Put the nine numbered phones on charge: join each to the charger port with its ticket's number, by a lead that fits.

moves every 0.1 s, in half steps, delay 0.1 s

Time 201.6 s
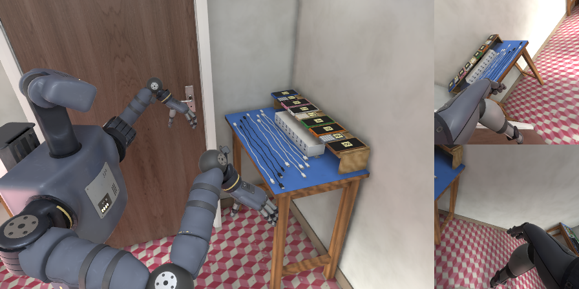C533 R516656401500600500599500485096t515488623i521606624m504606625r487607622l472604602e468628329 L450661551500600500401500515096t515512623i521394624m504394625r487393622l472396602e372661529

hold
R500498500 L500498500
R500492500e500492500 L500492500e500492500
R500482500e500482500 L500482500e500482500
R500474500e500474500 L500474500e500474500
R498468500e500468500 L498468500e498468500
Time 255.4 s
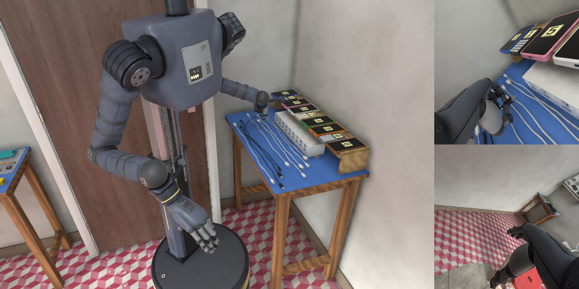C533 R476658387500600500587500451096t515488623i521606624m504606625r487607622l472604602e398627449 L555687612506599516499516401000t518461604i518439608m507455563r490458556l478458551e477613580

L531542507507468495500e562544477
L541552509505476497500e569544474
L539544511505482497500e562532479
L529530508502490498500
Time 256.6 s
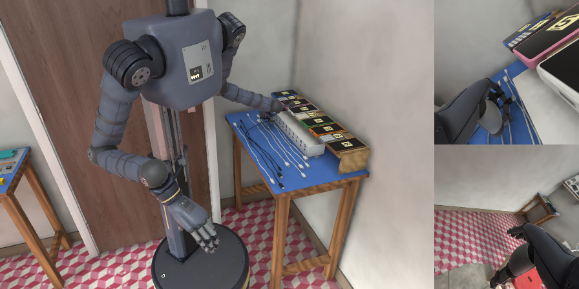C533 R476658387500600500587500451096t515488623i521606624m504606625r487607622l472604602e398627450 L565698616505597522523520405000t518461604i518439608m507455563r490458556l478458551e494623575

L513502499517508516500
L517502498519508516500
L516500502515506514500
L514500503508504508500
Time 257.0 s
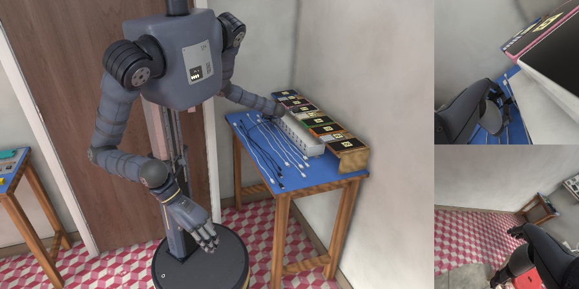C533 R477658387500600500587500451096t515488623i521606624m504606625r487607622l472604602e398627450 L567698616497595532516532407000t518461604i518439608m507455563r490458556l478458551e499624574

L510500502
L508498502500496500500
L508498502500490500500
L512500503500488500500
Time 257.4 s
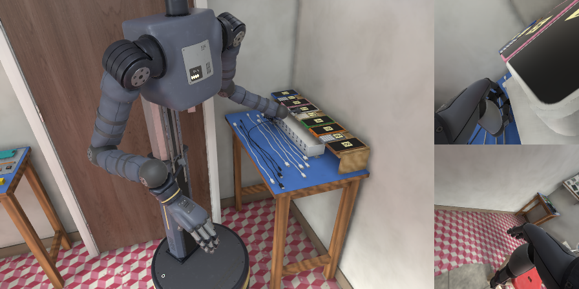C533 R476658387500600500587500451096t515488623i521606624m504606625r487607622l472604602e398627450 L569698616494594534517535408000t518461604i518439608m507455563r490458556l478458551e504625573

L514500501500486498500
L516500503500486498500
L518500504498488500500
L518498504498492500500
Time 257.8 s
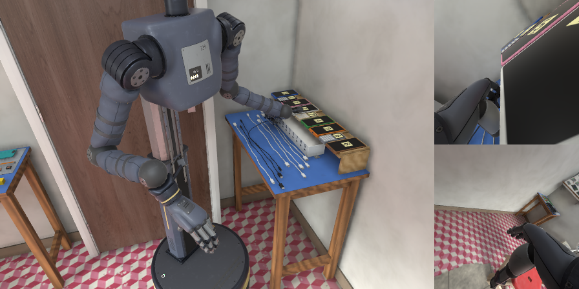C533 R476658387500600500587500451096t515488623i521606624m504606625r487607622l472604602e398627450 L569698616491594534526535410000t515460604i518438608m507455563r490458556l478458551e509626571

hold
L516500503t507476481r500499500
hold
hold
L516500503494498499500
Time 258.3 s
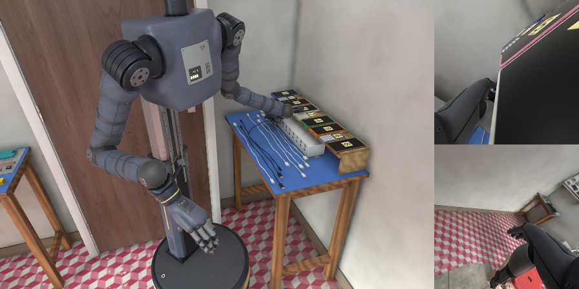C533 R476658387500600500587500451096t515488623i521606624m504606625r487607622l472604602e398627450 L569698616490594533528535410000t515460603i518438608m507455563r490457556l478458551e509626571

L518498504488494497500
L520498504485494495500
L520498504487496495500
L518500502496498499500
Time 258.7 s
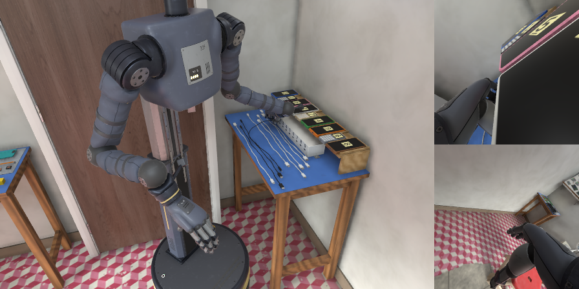C533 R476658387500600500587500451096t515488623i521606624m504606625r487607622l472604602e398627450 L570698616491596526532528409000t514460603i518438608m507455563r490457556l478458551e509626571

L518500502506498501500t510476482
L520500502512498503500
L520500502512500503500
L522500503508500502500
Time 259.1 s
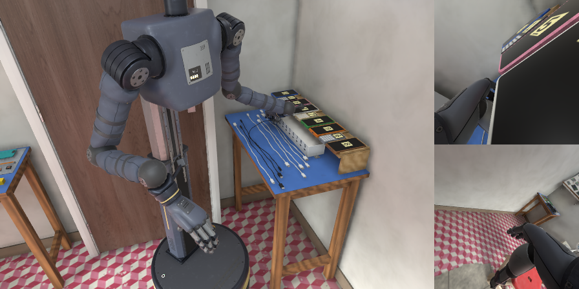C533 R476658387500600500587500451096t515488623i521606624m504606625r487607622l472604602e398627450 L570698616488595530534533412000t514460603i518438608m507455563r490457556l478458551e512627570

hold
L524500503500498498500t508476482
hold
hold
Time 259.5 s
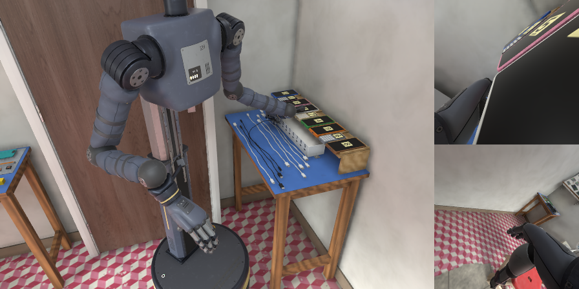C533 R476658387500600500587500451096t515488623i521606624m504606625r487607622l472604602e398627450 L570698617487594533535535413000t513460603i518438608m507455563r490457556l478458551e513627569

L520500500498500500500
L520500500
hold
L518500500t509482488i505524484
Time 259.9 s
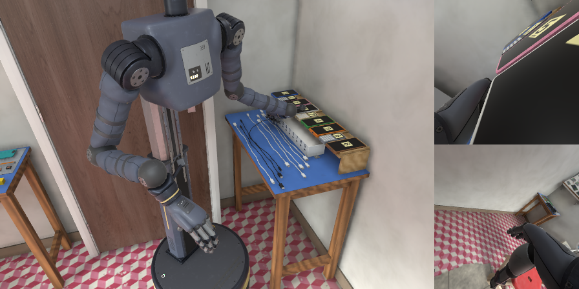C533 R476658387500600500587500451096t515488623i521606624m504606625r487607622l472604602e398627450 L570698617487594533536535413000t511459603i518439608m507455563r490457556l478458551e514627569

L511500498t503493497i501510496
L505500497t500501500i500499500
L503502497t500502500i500498500
L501502496t500503499i500498499
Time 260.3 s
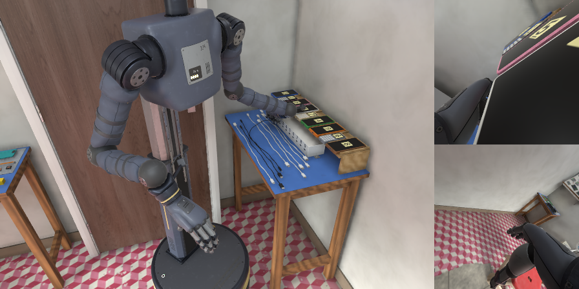C533 R476658387500600500587500451096t515488623i521606624m504606625r487607622l472604602e398627450 L570698617488594533535535413000t510461604i518438609m507455563r490457556l478458551e513627569

L486502497493504492500t500504501i500497499
L473502500487510485500t502506501i500499499m500501504r500501502l500501501
L474502505485512482500t505506502m500501506r500500504l501502505e434488522
L485500503484512480500t505504502m500500506r500501504l500501504e444486520
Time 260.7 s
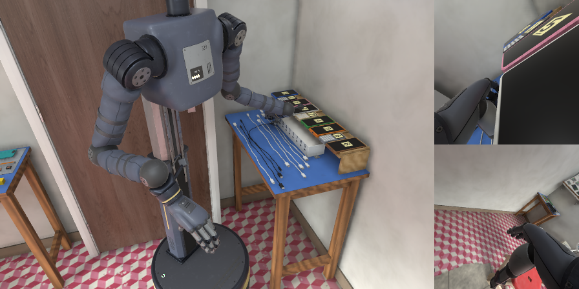C533 R476658387500600500587500451096t515488623i521606624m504606625r487607622l472604602e398627450 L568699616496596527533527410006t511466604i518435608m507456565r490458557l478459552e504626572

L494502501484512480500t504503502i500501500m500500506r500503504l500501503
L496502499484514480500t503502501m500500505r500502504l500500502
L498500500486512480500m500500504r500501505
L496500499485512482500l501500502
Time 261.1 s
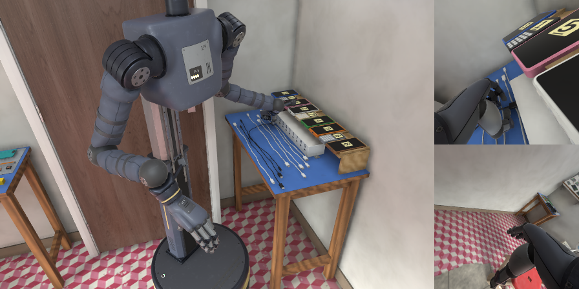C533 R477658387500600500587500451096t515488623i521606624m504606625r487607622l472604602e398627450 L567699616512598516527512405009t517470606i518436608m507456573r490460563l478460556e493623574

L496500501490508488500
Ll500500502
Ll500500502
hold
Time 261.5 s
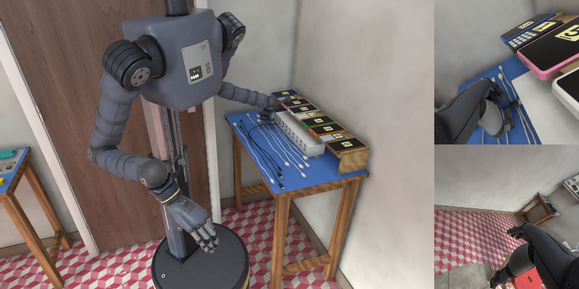C533 R476658387500600500587500451096t515488623i521606624m504606625r487607622l472604602e398627450 L567699616520598510524505403009t517470606i518436608m507456574r490460566l479460558e490622575

Lt500496500i500504500
Lt500495500i500505500
Li500505500
Li501505500
